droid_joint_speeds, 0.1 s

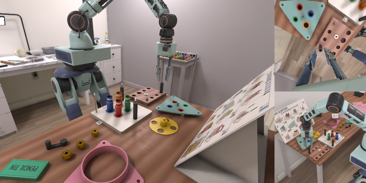R joints -53 46 -39 102 39 47 39, 488 205 894, 0 1 -100, -70 -72 0, 34. Torso joints 389. Base. Camera 895 -495 1153, -59 70 -40, 76 65 2

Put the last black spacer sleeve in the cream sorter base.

[0.10, 0.15, 0.14, 0.01, 0.11, -0.17, -0.08, 0.75, 0.000, 0.000, 0.000, 0.00]
